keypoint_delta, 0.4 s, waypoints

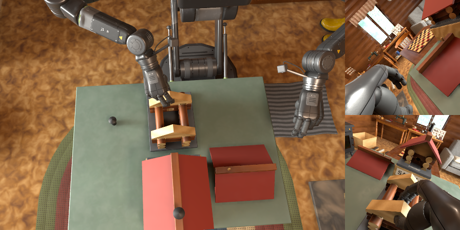R -8 937 429, 35 94 -5, 9 -9 -99, 24, tips 14 27 124, 24 66 125, 6 66 125, -10 43 56, -22 42 51. L 418 916 309, 2 94 -35, 20 33 92, 42, tips 14 -18 124, 24 -75 125, 6 -75 126, -10 -40 66, -21 -39 60. Base. Camera 1850, 0 93 36, 100 0 0

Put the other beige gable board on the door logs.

R500506500499500505500500496t500499500i500501500m500501500r500499500l501500500 L500500500500499496501502504t500501500i500501500m500500500r500500500l500500500 B500500500
